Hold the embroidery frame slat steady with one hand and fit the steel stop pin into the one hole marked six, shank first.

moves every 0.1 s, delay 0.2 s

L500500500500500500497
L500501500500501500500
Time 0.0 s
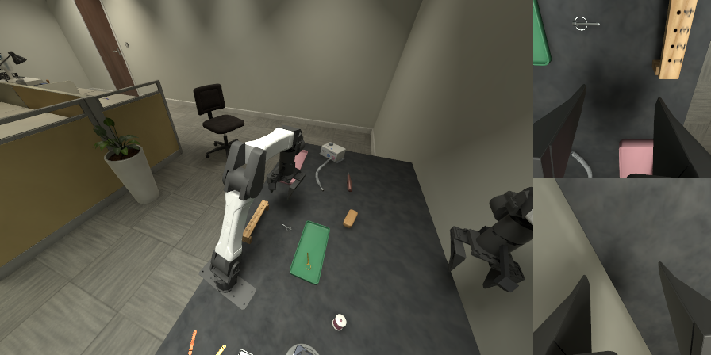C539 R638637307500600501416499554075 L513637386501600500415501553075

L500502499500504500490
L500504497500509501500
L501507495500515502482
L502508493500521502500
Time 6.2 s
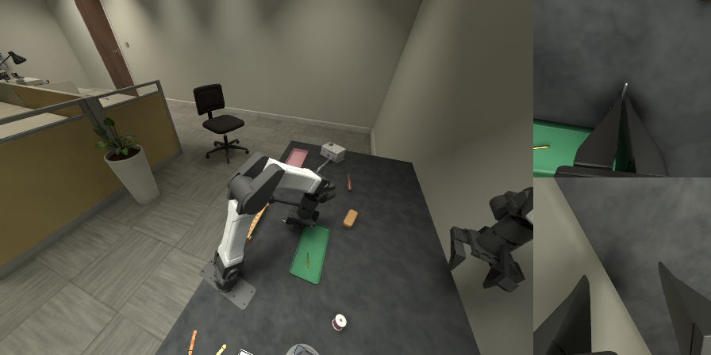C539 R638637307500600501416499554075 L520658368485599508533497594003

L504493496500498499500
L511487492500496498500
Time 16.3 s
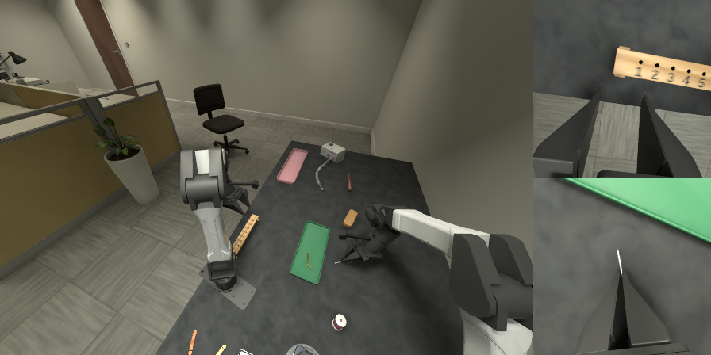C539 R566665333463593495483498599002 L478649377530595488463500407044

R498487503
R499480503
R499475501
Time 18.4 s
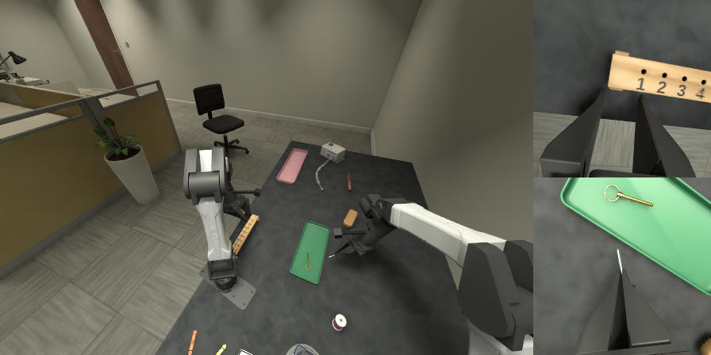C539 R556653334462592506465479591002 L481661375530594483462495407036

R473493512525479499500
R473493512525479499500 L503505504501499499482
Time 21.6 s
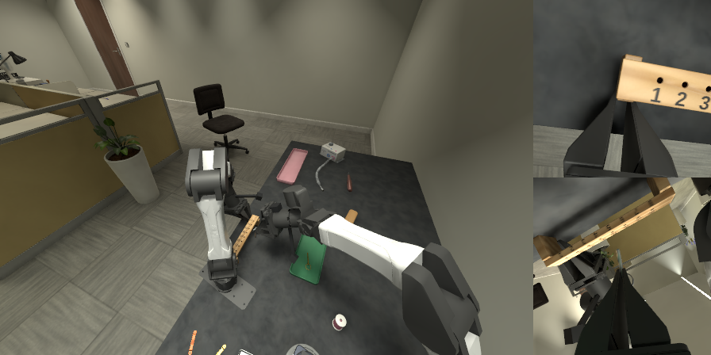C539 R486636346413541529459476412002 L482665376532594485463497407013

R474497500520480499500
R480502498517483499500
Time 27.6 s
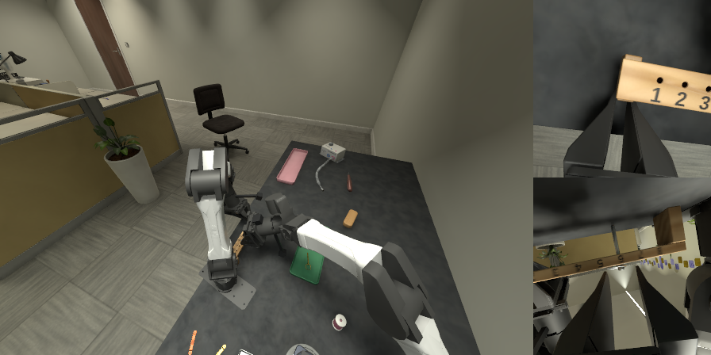C539 R475648345410541513485499401030 L483665376532594485464497407013

R513482499 L498502502
R521474497
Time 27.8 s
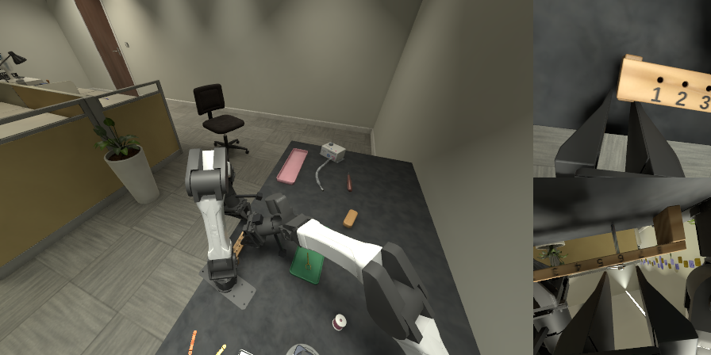C539 R475648345410541513485499401030 L483665376532594485464498407043

R528470495 L497501501
R532473492 L496498502500500501500
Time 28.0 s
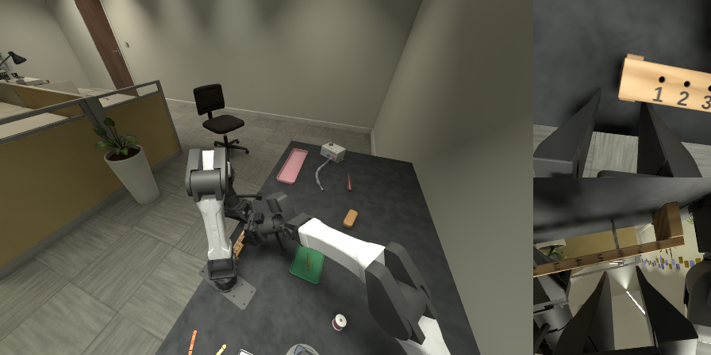C539 R478644346410541514484499401030 L482665376532594485464498407044

R532477490 L495494503
R526483490 L492485503
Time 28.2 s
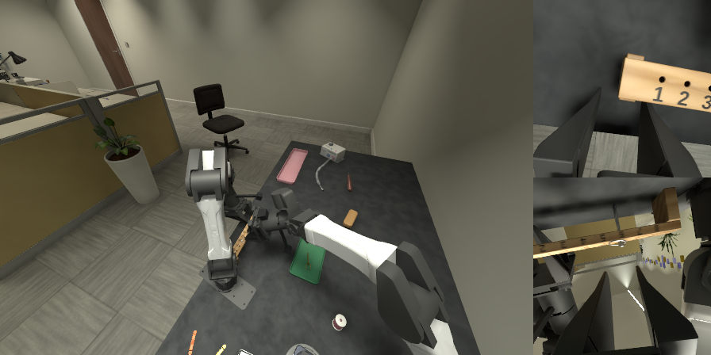C539 R482639345410541515483500401030 L482665376532594486464498407044

R519489491 L489477502
R511494493 L487468500
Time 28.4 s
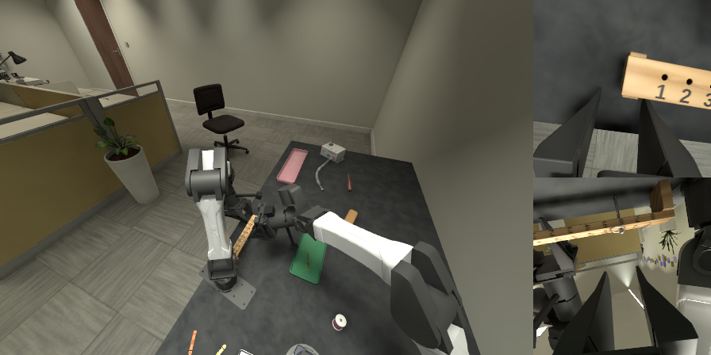C539 R487636345410541516483500401030 L481663378532594487464499407044

L487462499
L490459496
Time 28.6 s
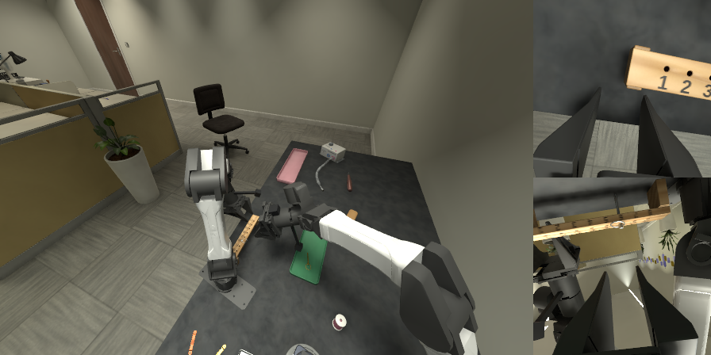C539 R489635344410541515483499401030 L480660379532594488465500406044

L493460494
R501498497 L497466491
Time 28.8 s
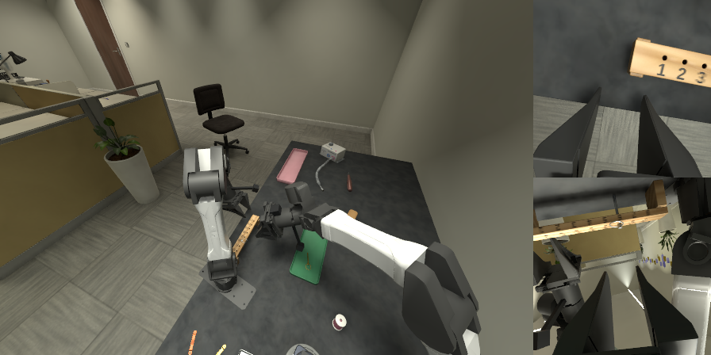C539 R489635344410541515483499401030 L478654381531594489465501406044

L498475490
L499484490
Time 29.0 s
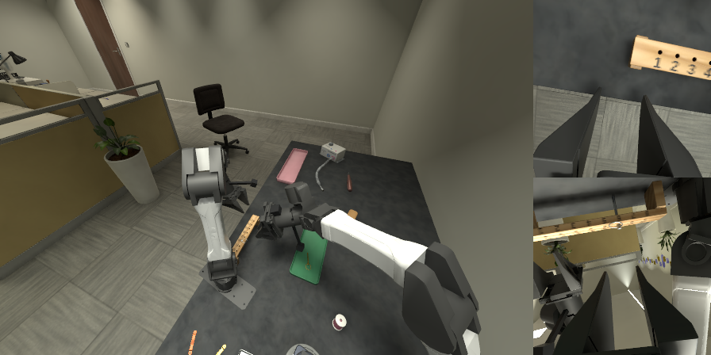C539 R489635344410542515484499401030 L477648381531594489465501406044

hold
hold
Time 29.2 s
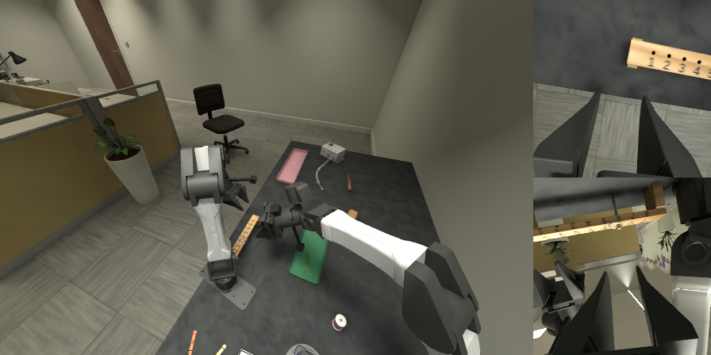C539 R490635344410542514484499401030 L477646380532594487464499407044

hold
hold
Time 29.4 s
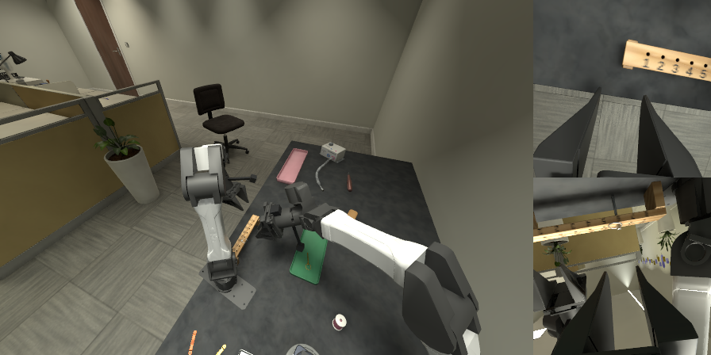C539 R490635344410542514484499401030 L477645379532594486464498407044

hold
hold
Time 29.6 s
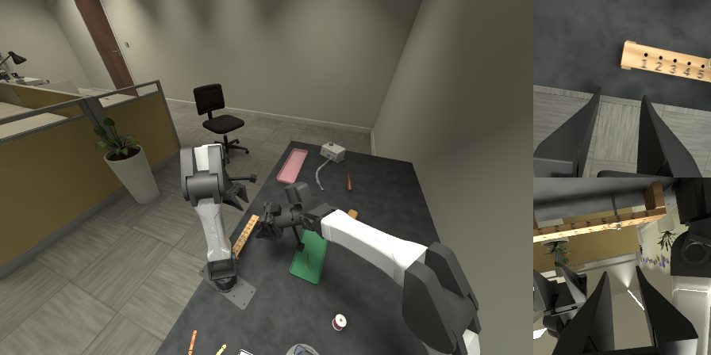C539 R490635344410542514484499401030 L477645379532594486464498407044

hold
hold
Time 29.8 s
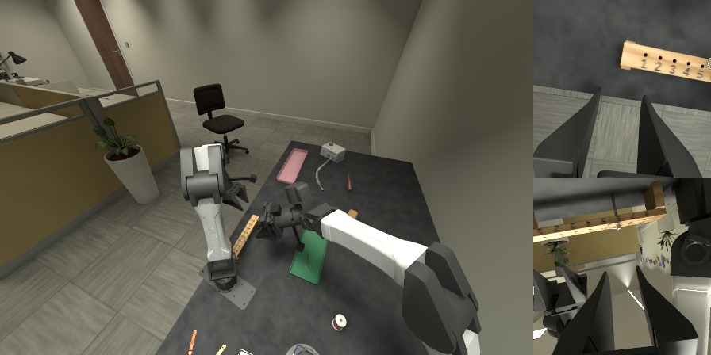C539 R490635344410542514484499401030 L477645379532594486464498407044

hold
hold
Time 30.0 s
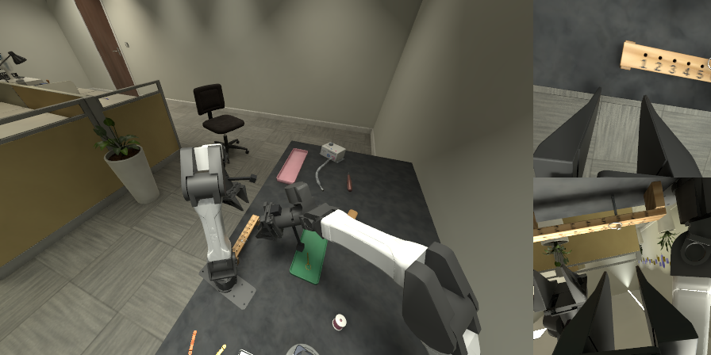C539 R490635344410542514484499401030 L477645379532594486464498407044

hold
hold
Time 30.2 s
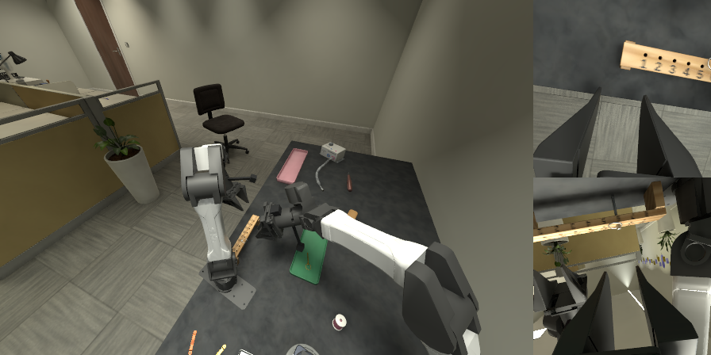C539 R490635344410542514484499401030 L477645379532594486464498407044

done
